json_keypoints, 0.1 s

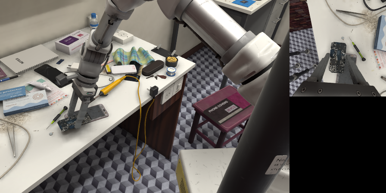R 382 435 809, -16 31 -94, 89 45 0, 54. Camera -256 306 1427, 77 -12 -63, -10 -99 7
{"arm": {"points": [401.1, 398.0, 921.5, 349.2, 418.7, 809.1, 414.8, 452.1, 809.1]}}

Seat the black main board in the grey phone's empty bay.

{"arm": {"points": [445.6, 376.6, 916.5, 396.4, 400.4, 804.1, 459.8, 429.3, 804.1]}}
